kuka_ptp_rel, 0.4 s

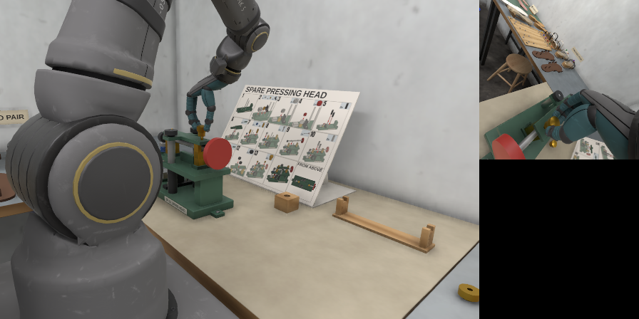R joints -7 14 23 99 35 62 -91, 370 286 1009, 2 1 -100, -26 97 0, 15, tips 13 25 105, 18 54 105, 3 52 106. Torso joints 511. Base. Camera -16 -294 1117, 63 73 -25, 76 -64 3

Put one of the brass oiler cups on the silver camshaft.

PTP_REL {A1 0.04, A2 0.36, A3 0.04, A4 0.74, A5 0.18, A6 -0.89, A7 -0.68}
GRIP(0.5)
